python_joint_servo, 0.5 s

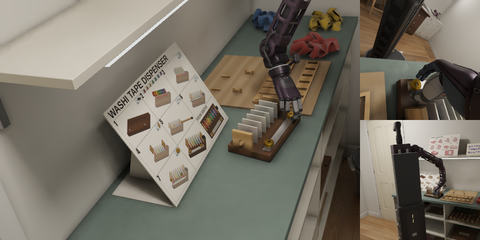R joints -29 59 -28 58 -40 51 26, 99 -418 44, 5 -1 -100, 18 98 0, 32, tips 13 17 104, 20 62 106, 5 62 105, -9 34 55, -18 33 50. Torso joints 928. Base. Camera 847 486 785, -33 -78 -53, -87 47 -14
arm.servo_j([-0.510, 1.027, -0.480, 1.006, -0.696, 0.898, 0.457])
arm.gripper.move(0.032)
arm.move_thumb(0.013, 0.017, 0.104)
arm.move_index(0.020, 0.062, 0.106)
arm.move_middle(0.005, 0.062, 0.105)
arm.move_ring(-0.009, 0.034, 0.055)
arm.move_little(-0.018, 0.033, 0.050)
torso.move(0.928)
base.move(0.000, 0.000, 0.000)

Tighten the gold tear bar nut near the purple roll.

arm.servo_j([-0.229, 1.080, -0.757, 1.057, -1.169, 1.053, 0.276])
arm.move_thumb(0.013, 0.017, 0.105)
arm.move_index(0.020, 0.061, 0.106)
arm.move_ring(-0.008, 0.034, 0.055)
arm.move_little(-0.018, 0.033, 0.049)
